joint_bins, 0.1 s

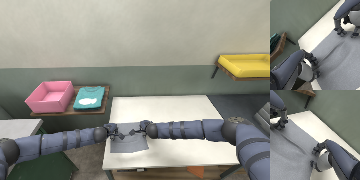R joints 65 24 -109 86 22 -51 90, 548 -53 15, 0 4 -100, 99 14 1, 21, tips 15 29 124, 23 66 125, 6 65 125, -10 41 64, -22 39 59. L joints 53 38 -94 94 17 -50 78, 529 130 16, 1 -4 -100, -99 14 -2, 24, tips 15 -28 124, 23 -66 125, 6 -67 125, -10 -41 66, -21 -39 60. Torso joints 800. Base. Head 0 40. Camera 134 0 722, 77 0 -64, 0 -100 0

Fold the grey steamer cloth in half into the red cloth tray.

128 128 128 128 128 128 128 44 128 128 128 128 130 128 128 129 128 128 128 128 128 128 128 128 128 128 128 128 128 128 14 128 124 126 127 131 127 128 131 126 128 128 128 129 128 127 128 128 128 128 128 128
